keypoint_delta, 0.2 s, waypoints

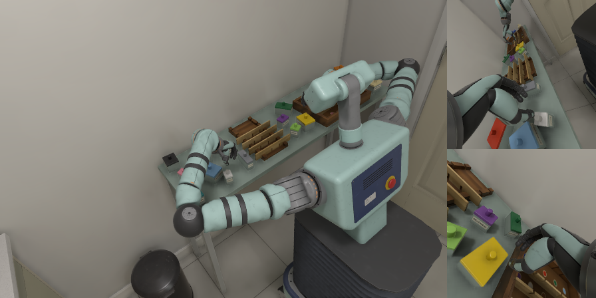R 290 880 1189, -3 100 1, -55 -2 84, 26, tips 13 20 104, 20 59 105, 5 59 105. L -82 835 833, 0 100 0, -56 0 -83, 26, tips 12 -20 105, 20 -59 105, 5 -58 106. Base. Camera 978, -9 68 73, 99 13 0

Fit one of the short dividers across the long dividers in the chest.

R461498464506500495500501502t500500500i500500500m500500500 L500500500503500504498500496t500500500i500499500m500500500 B500500500
